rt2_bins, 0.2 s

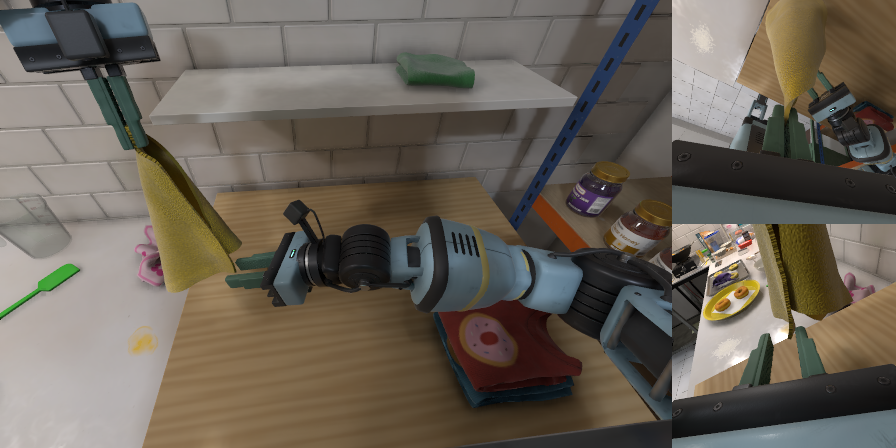R 447 117 1007, 22 92 -34, 96 -27 -11, 27. L 487 195 1226, -30 -10 -95, 33 -95 0, 3. Base. Head -6 45. Camera 151 -8 1394, 71 -7 -70, -10 -99 0

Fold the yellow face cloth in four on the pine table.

0 128 128 128 128 128 128 193 128 128 128 128 128 128 255 128 128 128 128 128
